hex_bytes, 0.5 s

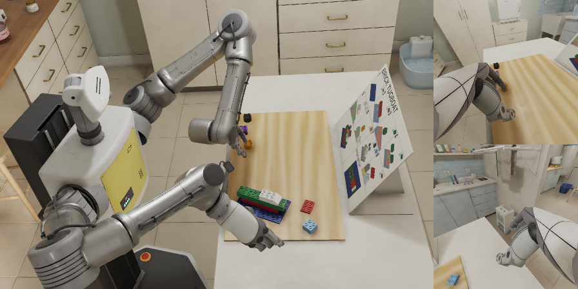R 23 965 716, 48 82 30, 53 0 -85, 33, tips 13 17 134, 16 85 135, 7 47 80, -11 43 71. L -34 1127 1201, 47 88 -3, -4 -1 -100, 34, tips 13 -16 134, 16 -85 136, 7 -47 80, -11 -44 71. Camera 1216, -8 68 73, 99 11 0

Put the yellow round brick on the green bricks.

8077F68027FB7FB7FEAE68008008008008008008008008008008008006CD48883C8F47C162DABE800800800800800800800800800800800800
